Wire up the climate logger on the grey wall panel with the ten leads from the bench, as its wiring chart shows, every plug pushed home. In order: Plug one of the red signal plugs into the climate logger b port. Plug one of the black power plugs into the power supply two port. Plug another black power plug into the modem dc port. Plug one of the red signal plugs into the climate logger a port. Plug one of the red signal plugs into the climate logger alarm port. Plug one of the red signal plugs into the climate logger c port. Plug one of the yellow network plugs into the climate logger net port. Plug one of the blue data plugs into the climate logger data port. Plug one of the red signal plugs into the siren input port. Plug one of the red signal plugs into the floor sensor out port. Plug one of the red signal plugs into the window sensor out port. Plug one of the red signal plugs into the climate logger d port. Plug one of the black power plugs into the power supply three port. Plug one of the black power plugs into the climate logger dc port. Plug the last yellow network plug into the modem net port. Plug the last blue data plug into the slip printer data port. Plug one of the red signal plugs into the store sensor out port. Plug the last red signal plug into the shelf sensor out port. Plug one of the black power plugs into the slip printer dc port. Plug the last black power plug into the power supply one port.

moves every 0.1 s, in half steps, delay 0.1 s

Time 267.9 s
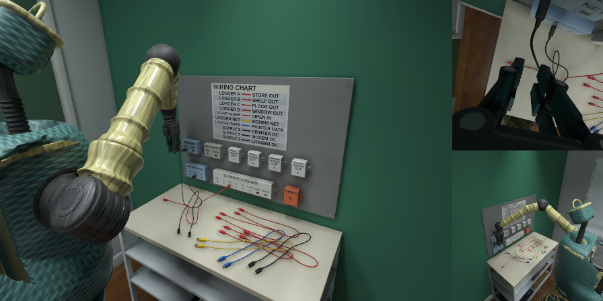C520 R427617577504600506588499453022e449500472

R579546426497458497500e583488465
R592552429499452496503e594498463
R594554429500452497500
R592554429500452497500
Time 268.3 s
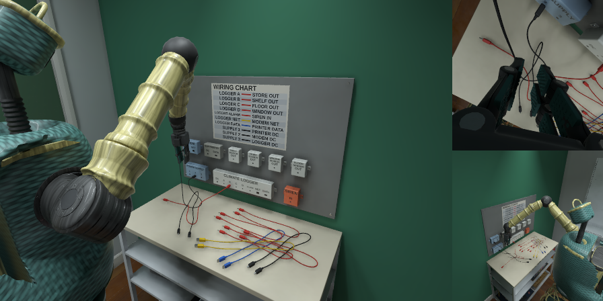C520 R446628561505600507599496485025e467499464

R592552429502452496500
R593554430502452496500e586514457
R593554430502454496500e592520454
R594554429502454496500e590524451
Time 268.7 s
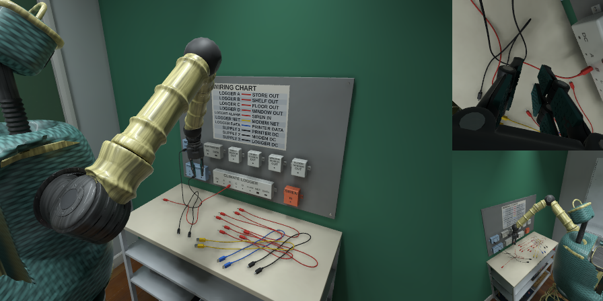C520 R466640546505599511597493521025e487502454

R593552430502452496500e589526447
R592554429503452495503e589532441
R593554430505452496500e590536436
R591554432503454497500e590542433
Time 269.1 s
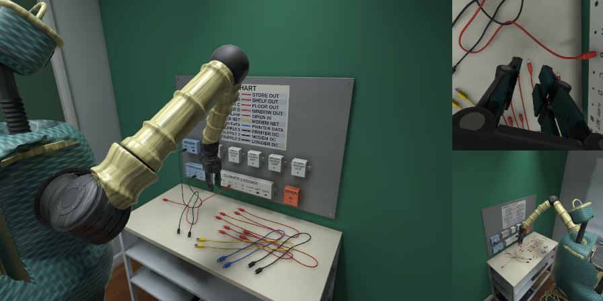C520 R487652530503599515583490555028e507508441

R589552438504456499500
R585550449504458499500
R575542484503470497500
R565536519502482499500
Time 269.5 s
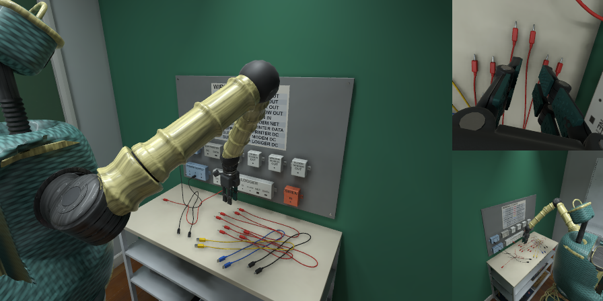C520 R505663521499598518563487576028e524520429

R554530552e527562511
R549528568e514562530
R546528571e507558536
R541532565e502556540
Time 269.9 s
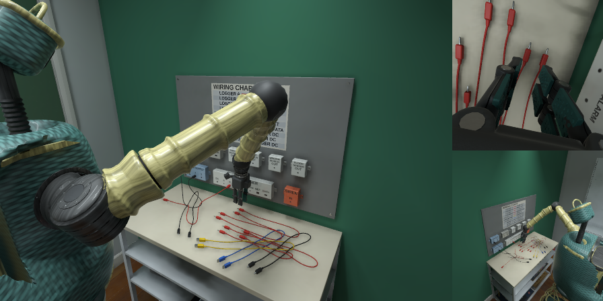C520 R517670533498598517561488579028e528534433

R528538549502500499500e498550538
R517544533e497544531
R507538518e496532524
R504524507e499520514
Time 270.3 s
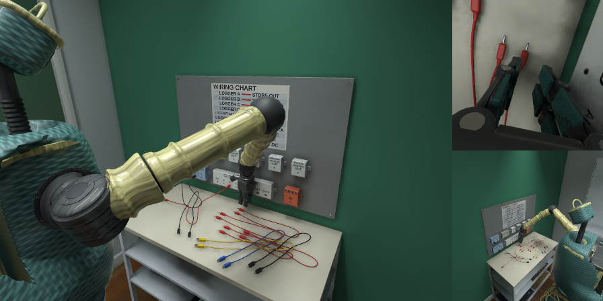C520 R522679541498598517560487579028e528544439

R500512503
hold
hold
hold
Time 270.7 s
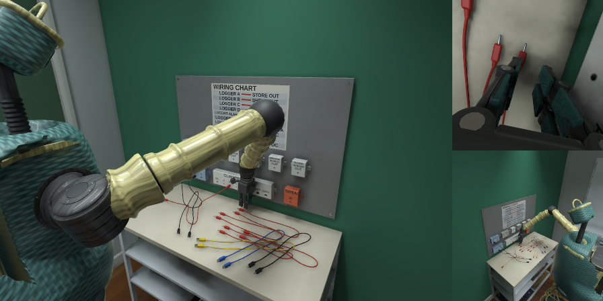C520 R522680541498598518560487579028e528545440

hold
R499510493498500501496
R497522487494502502493
R498532486494502502500
R498536488495500504500
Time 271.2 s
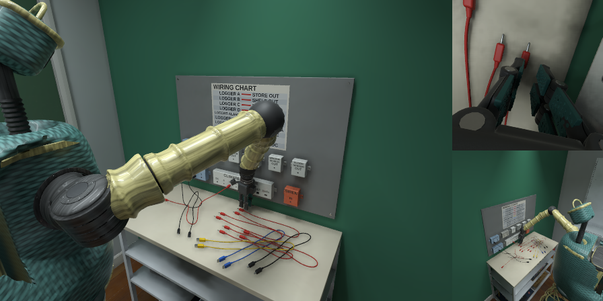C520 R521683540497599516561489578021e528547441

R498530494
R499518498
hold
R500506500
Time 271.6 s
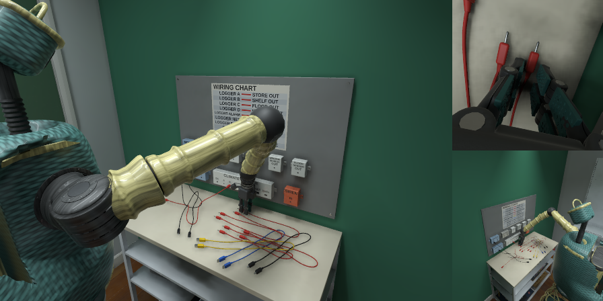C520 R521688538496599514561491579021e529550441

R500506500
hold
R499506498500500500479
hold
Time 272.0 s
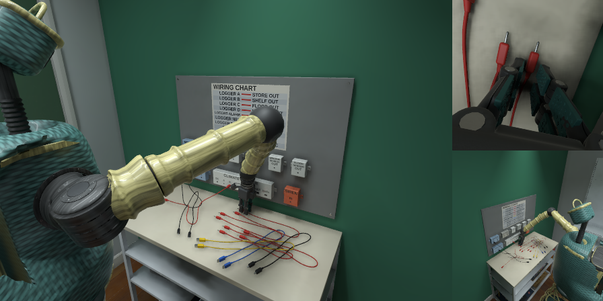C520 R521688538496599514561492579021e528550442

R501504502
hold
hold
hold
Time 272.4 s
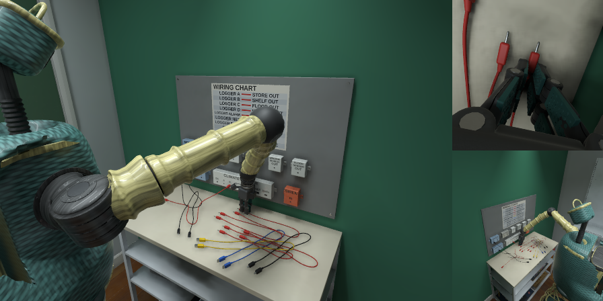C520 R521689538496599514561492579011e529551441

R498492501
R499480498
R490460488e503468479
R479444468e504450468
R465434446e501428457
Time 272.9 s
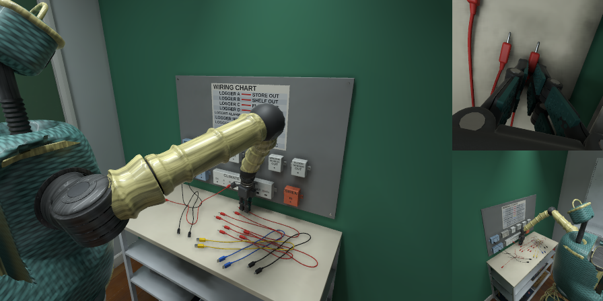C520 R520683536496599514561491579011e529544438

R453434425500500500500e499418449
R455430418500504500500e498416439
R470424418498508501500
R502414428498516504500
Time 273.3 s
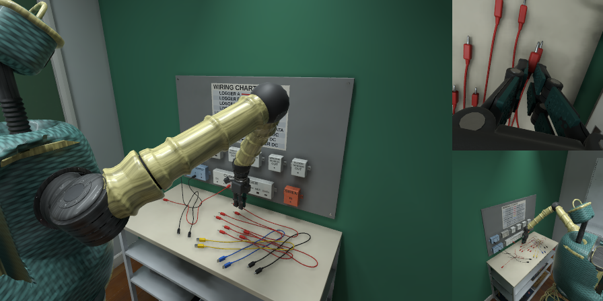C520 R512668521497599516563490577011e528525425

R534402438498526504500
R555394444498532504500e510448393
R564392449498534504500
R568390451499534506500
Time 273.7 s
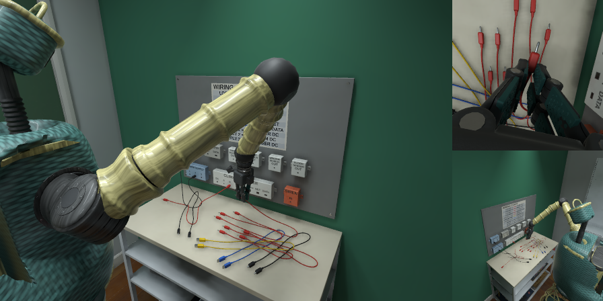C520 R519647507497599516577492563011e530513402

R568388451501534504500
R566388451500534503500e492464400
R566390451500534503500e489470405
R568390451500536503500e485472411
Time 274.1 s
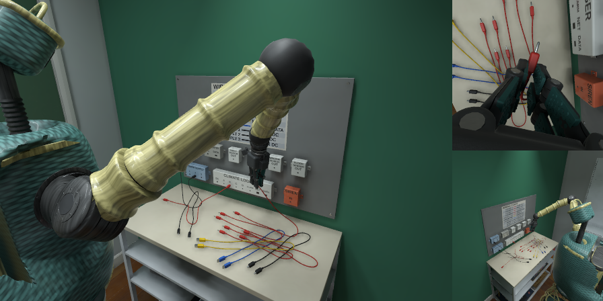C520 R534623496498598518591494542011e529505379

R570388449500536503500e482472416
R568388451501534502500e478472424
R568390451501534502500e476474431
R566388451501536502500e474476438
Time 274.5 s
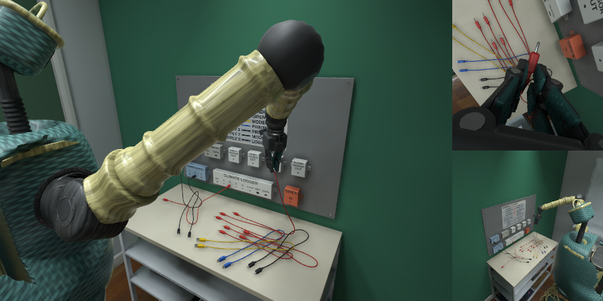C520 R549599485501598520598495517011e525500362

R567388452501536502500
R568388451501536502500
R568388451501534502500e472478461
R566388451501534502500e473480465
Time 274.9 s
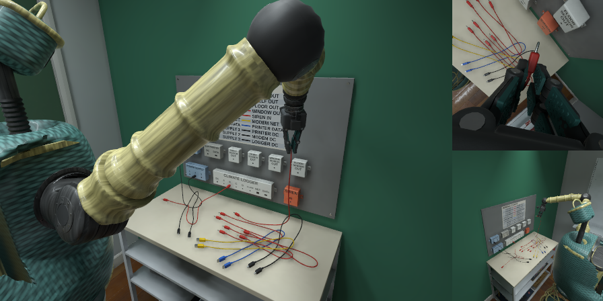C520 R563575474505598522600497490011e519495350

R567388449503536500500e473478473
R568388451503536500500e472474482
R567388452503534500500e474474491
R564390455503534500500e475474498
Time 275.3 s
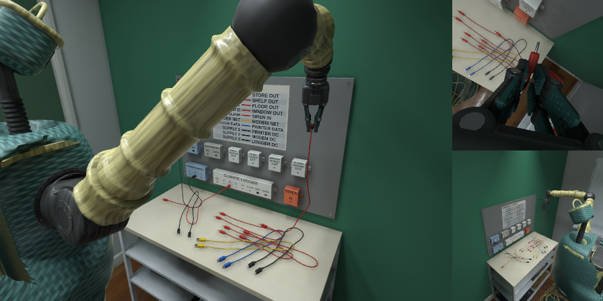C520 R578552463509597522594499465011e513490345

R558392457502532499500e481482503
R543400467502522499500e486484509
R527410480500514500500e486482517
R512418493499508498500e485480523
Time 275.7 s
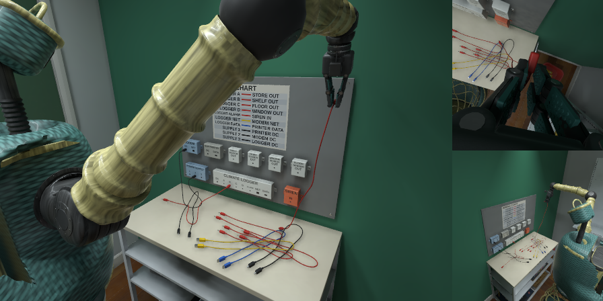C520 R589530455513597522585500448011e510487346

R501422502e486482524
R497424503
R497426500
R500430500
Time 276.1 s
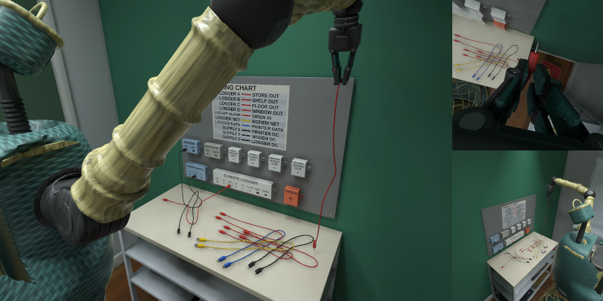C520 R590513455514597521584500446011e507483352

R498434501
R498450501
R498470501
R498486501
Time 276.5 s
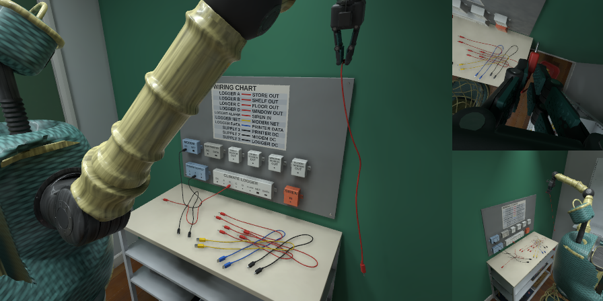C520 R590501454514597521584500446011e505480357

hold
hold
hold
hold
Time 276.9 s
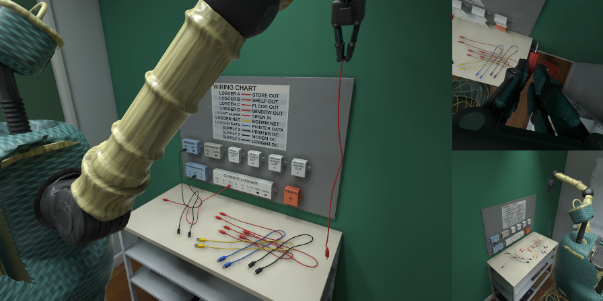C520 R590500454514597521584500446011e505480357

hold
R497498500
R496496501
hold
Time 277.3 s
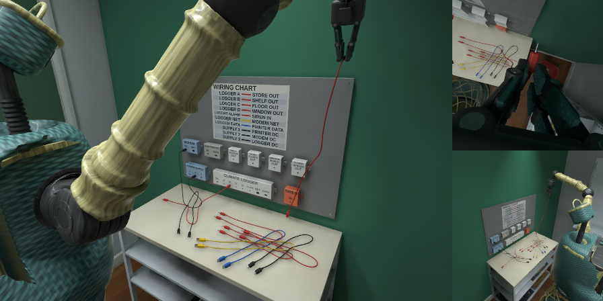C520 R590500454514597521584500446011e505480357

hold
R498500501
hold
hold
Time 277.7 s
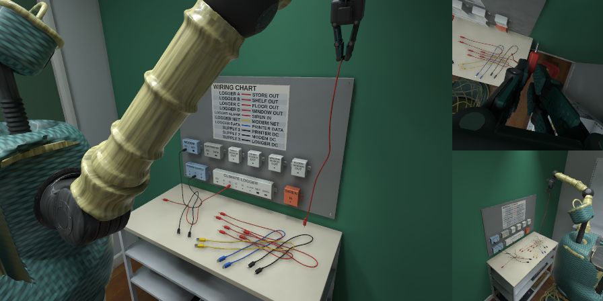C520 R590500455514597521584499446011e505480357

hold
hold
hold
hold
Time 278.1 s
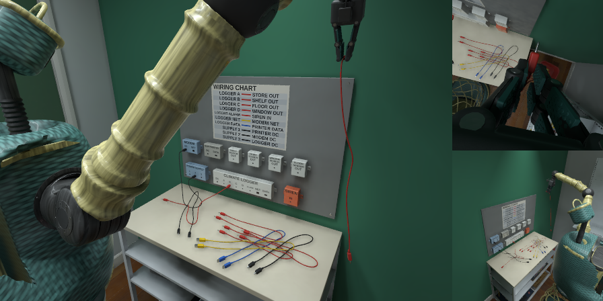C520 R590500455514597521584500446011e505480357

hold
hold
hold
hold
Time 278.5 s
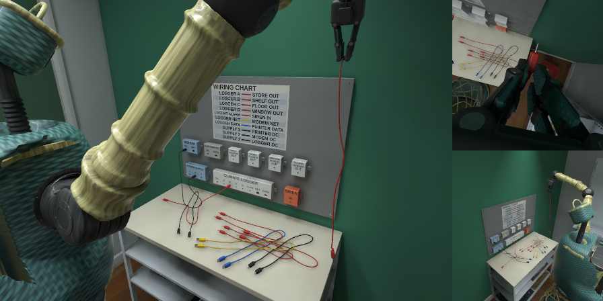C520 R590500455514597521584500446011e505480357

hold
hold
hold
R482496507
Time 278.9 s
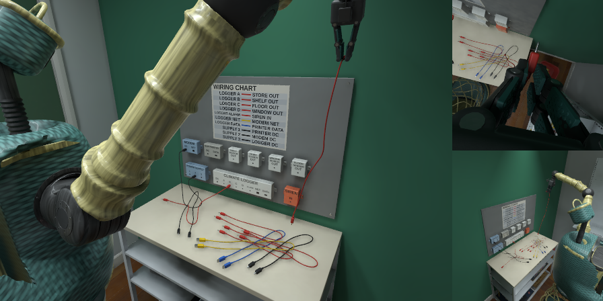C520 R590500455514597521584500446011e505480357

R460492515e489492491
R429486528e478484490
R404482538e483490486
R391478544e500504482
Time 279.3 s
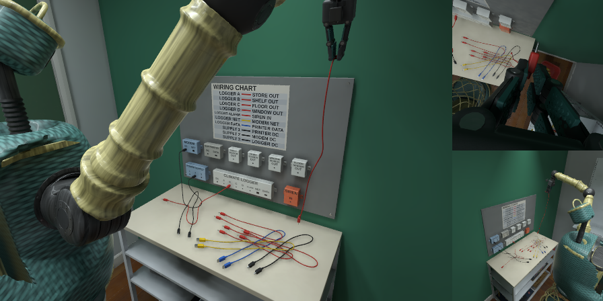C520 R579498459515597521584499446011e501477354

R388480547e511510485
R391482547e506504495
R389482548e495496504
R385480549e486488512
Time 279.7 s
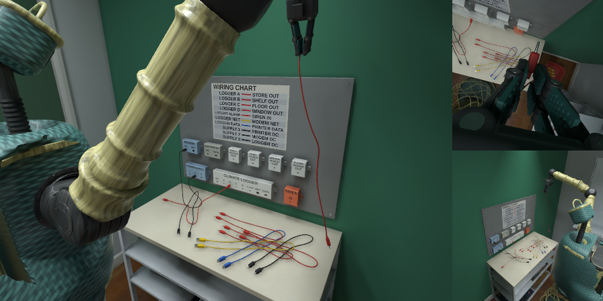C520 R556494469515597521584499446011e501478353

R385480552e484486518
R388482557e507500530
R395486562e518508540
R402490566e497492547
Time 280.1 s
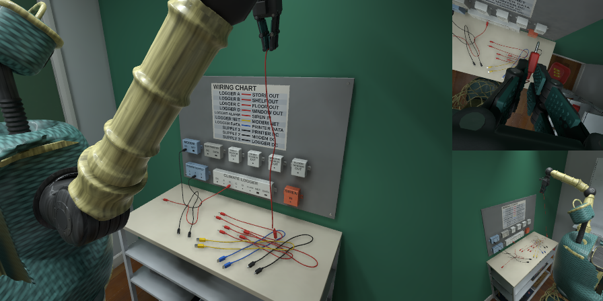C520 R531490480515597521584499446011e501476359

R401488569e472476554
R394486573e461468556
R393486571e457468557
R397488567e454470554
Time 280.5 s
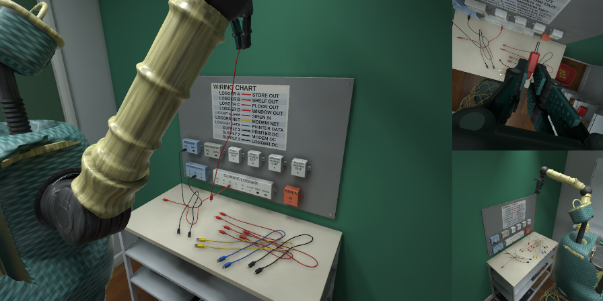C520 R509487495515597521584499446011e493470371

R399492563e453474553
R394494554e453476547
R385494546e457480542
R381496542e476492543
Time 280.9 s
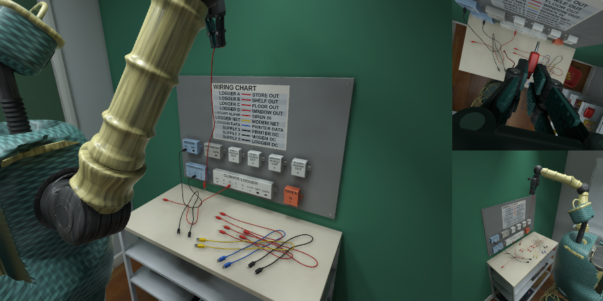C520 R487486508514597521584499446011e482464382

R383498538e475492545
R389500538e457486542
R386500538e445482541
R382504536e445484541
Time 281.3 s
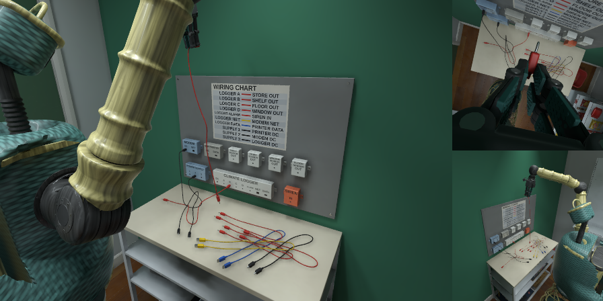C520 R461485516514597521584499446011e473461392

R382514533e470496548
R388528531e480502548
R395540530e466496541
R392546527e465498542
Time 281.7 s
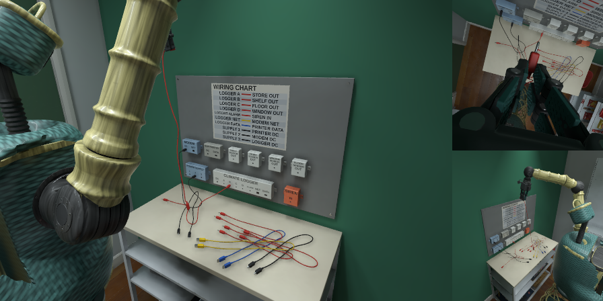C520 R436489524515597521584499446011e465460402

R388546525e480508551
R398550525e477508548
R416558524e468502537
R442568515e478502524
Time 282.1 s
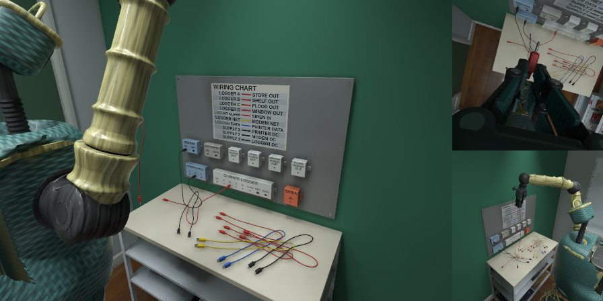C520 R413500529515597521584499446011e458461412

R464576507e497504513
R486584502e511506507
R500588500e515506506
R504592499e516508507
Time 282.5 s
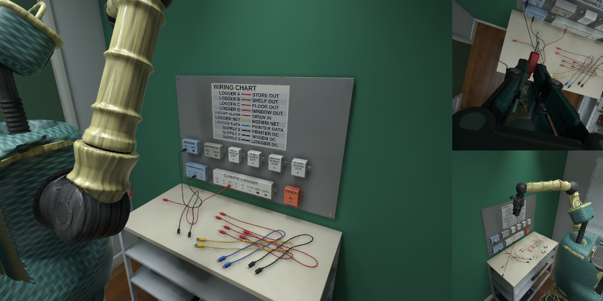C520 R406518531514597521584499446011e458462414

R502592499e515508511
R503592500e512508514
R507592502e513510515
R523596502e521516519
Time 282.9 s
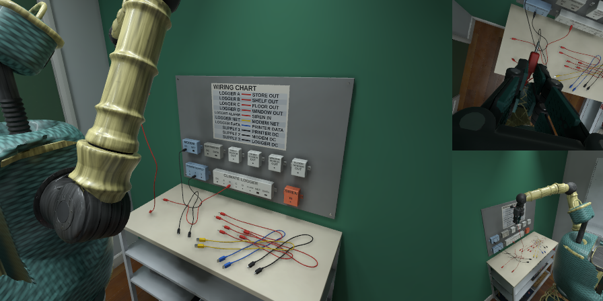C520 R407538531514597521584499446011e461464418

R541602505498500501500e532520520
R556604508497500503500e540524524
R565606509497500503500e545528525
R567608509497500503500e546532527
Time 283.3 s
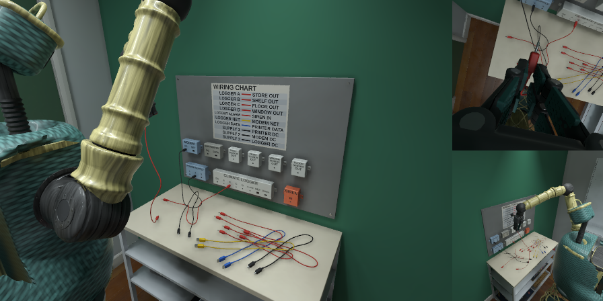C520 R417561532513597520584499446011e469469423

R567608509497500503500e544534528
R567608509497500503500e541536531
R562598508e538536530
R538560505e523522518
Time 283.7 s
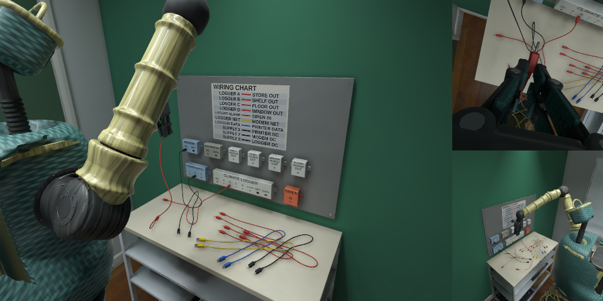C520 R432585534511598517584500446011e478477430

R514518501500500500500e507506505
hold
R496498498
hold
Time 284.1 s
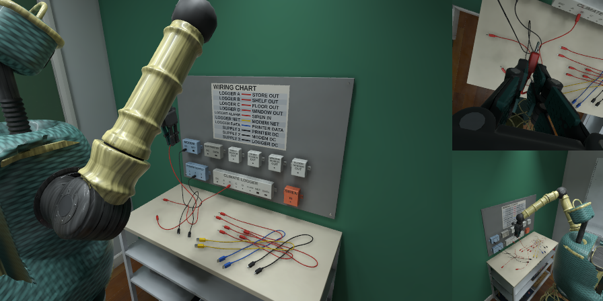C520 R435590535511598517584500446011e479478431

R519530505
R545572507498500501500e528532524
R563602510497500503500e542548535
R571610511497500503500e542552538
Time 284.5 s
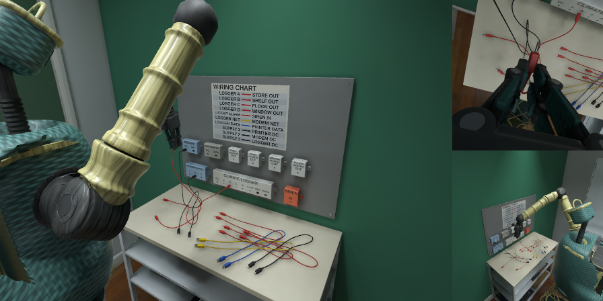C520 R441600536511598516584500446011e484484436

R570608509497500503500e538552536
R565606509e536556537
R565606509498500501500
R569608510497500503500
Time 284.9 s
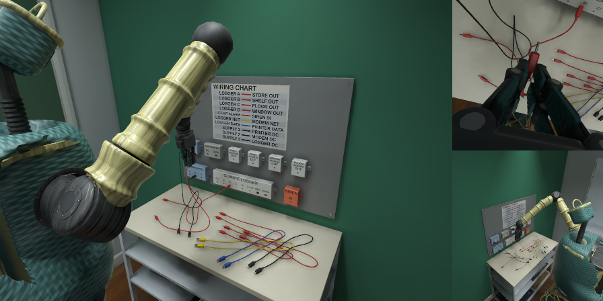C520 R456624538509599513584500446011e493497444

R570610509e537568535
R569608510498500501500e538572533
R564598514498500501500e534572531
R560586522498500501500e530570530
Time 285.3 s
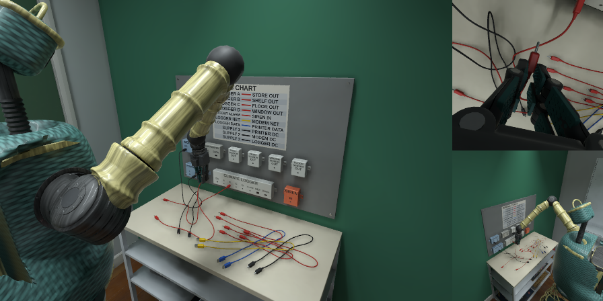C520 R472648540507599511584500446011e501513451

R552566535e523564528
R546542545e513554525
R534522544e507540520
R521510532e503526516
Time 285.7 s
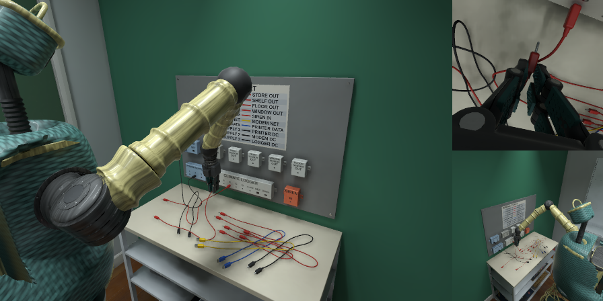C520 R483661548506599510584500446011e505525456

R510504518
hold
R500498503
hold
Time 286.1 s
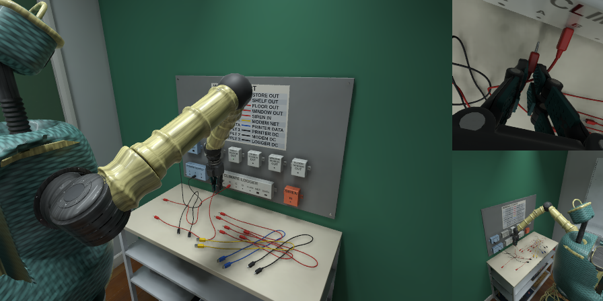C520 R485662551506599510584500446011e505526457

hold
hold
R498500510
R498500520
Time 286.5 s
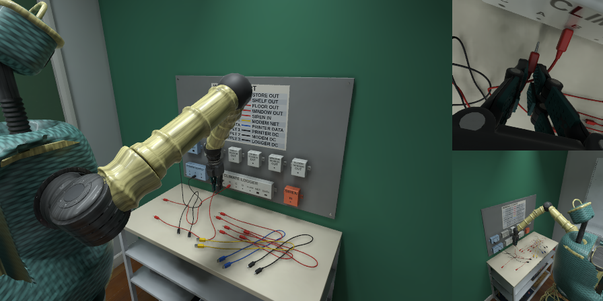C520 R485662552506599510584500446011e505527458

R502500524
R505500525
R508500522
R510498518
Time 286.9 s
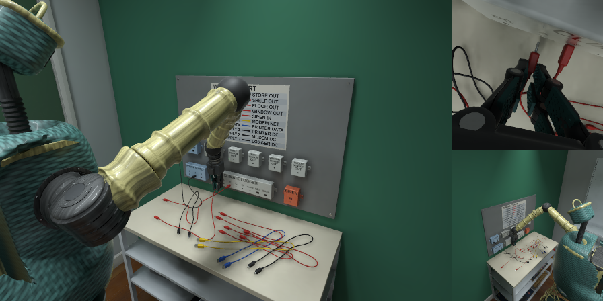C520 R486662557506599510584500446011e504530460

R509498514
R506500510
R505500509
hold
